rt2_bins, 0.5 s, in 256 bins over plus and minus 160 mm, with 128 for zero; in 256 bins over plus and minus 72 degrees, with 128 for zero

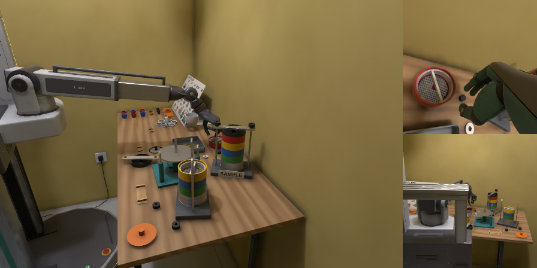R 790 -273 880, 0 -1 -100, 75 -66 0, 25, tips 15 28 122, 24 68 123, 7 67 123, -8 31 78, -18 32 70. Base. Camera 204 -1240 1376, 43 80 -40, 88 -47 0

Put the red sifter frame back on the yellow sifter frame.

0 175 153 98 128 128 125 187 128 128 128 128 128 128 128 128 128 128 128 128 128 128 128 128 128 128
